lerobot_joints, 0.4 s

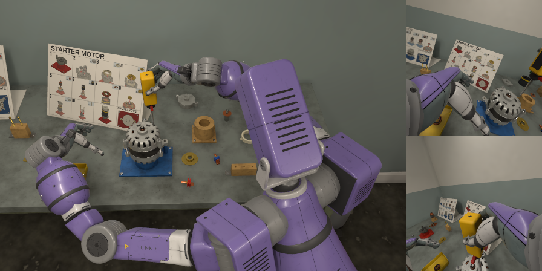R joints 116 18 -56 95 45 -78 93, 621 74 368, 28 66 -70, 96 -24 16, 34, tips 25 28 126, 21 79 127, 3 75 128, -13 71 123. L joints 97 48 -33 62 98 -78 12, 638 280 241, -10 -70 -71, -99 14 0, 96, tips 15 13 123, 21 -105 124, 4 -107 125, -13 -107 122. Torso joints 381. Base. Camera -218 508 1151, 54 -42 -73, -60 -80 2
{"right_j1.pos": 116.3, "right_j2.pos": 18.0, "right_j3.pos": -55.5, "right_j4.pos": 95.5, "right_j5.pos": 44.9, "right_j6.pos": -77.8, "right_j7.pos": 93.0, "right_grip.pos": 36, "right_thumb_x.pos": 24.8, "right_thumb_y.pos": 28.0, "right_thumb_z.pos": 126.4, "right_index_x.pos": 20.5, "right_index_y.pos": 79.2, "right_index_z.pos": 126.7, "right_middle_x.pos": 2.6, "right_middle_y.pos": 75.0, "right_middle_z.pos": 127.6, "right_ring_x.pos": -12.8, "right_ring_y.pos": 71.2, "right_ring_z.pos": 123.1, "left_j1.pos": 97.5, "left_j2.pos": 47.8, "left_j3.pos": -33.4, "left_j4.pos": 62.4, "left_j5.pos": 97.6, "left_j6.pos": -77.7, "left_j7.pos": 11.7, "left_grip.pos": 100, "left_thumb_x.pos": 14.9, "left_thumb_y.pos": 12.6, "left_thumb_z.pos": 122.9, "left_index_x.pos": 21.0, "left_index_y.pos": -105.3, "left_index_z.pos": 124.4, "left_middle_x.pos": 4.1, "left_middle_y.pos": -106.8, "left_middle_z.pos": 125.4, "left_ring_x.pos": -12.7, "left_ring_y.pos": -106.6, "left_ring_z.pos": 121.7, "t1.pos": 380.7, "forward.pos": 0.0, "left.pos": 0.0, "turn_left.pos": 0.0}

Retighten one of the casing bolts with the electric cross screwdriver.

{"right_j1.pos": 116.6, "right_j2.pos": 18.1, "right_j3.pos": -58.0, "right_j4.pos": 107.2, "right_j5.pos": 40.5, "right_j6.pos": -88.5, "right_j7.pos": 106.1, "right_grip.pos": 20, "right_thumb_x.pos": 20.8, "right_thumb_y.pos": 67.5, "right_thumb_z.pos": 110.4, "right_index_x.pos": 21.0, "right_index_y.pos": 62.4, "right_index_z.pos": 124.3, "right_middle_x.pos": 3.9, "right_middle_y.pos": 61.5, "right_middle_z.pos": 124.2, "right_ring_x.pos": -11.4, "right_ring_y.pos": 59.7, "right_ring_z.pos": 120.0, "left_j1.pos": 97.5, "left_j2.pos": 47.8, "left_j3.pos": -33.4, "left_j4.pos": 62.3, "left_j5.pos": 97.6, "left_j6.pos": -77.7, "left_j7.pos": 11.7, "left_grip.pos": 100, "left_thumb_x.pos": 15.0, "left_thumb_y.pos": 12.6, "left_thumb_z.pos": 123.0, "left_index_x.pos": 20.9, "left_index_y.pos": -105.0, "left_index_z.pos": 124.4, "left_middle_x.pos": 4.2, "left_middle_y.pos": -106.5, "left_middle_z.pos": 124.7, "left_ring_x.pos": -12.8, "left_ring_y.pos": -107.0, "left_ring_z.pos": 121.5, "t1.pos": 380.8, "forward.pos": 0.0, "left.pos": 0.0, "turn_left.pos": 0.0}
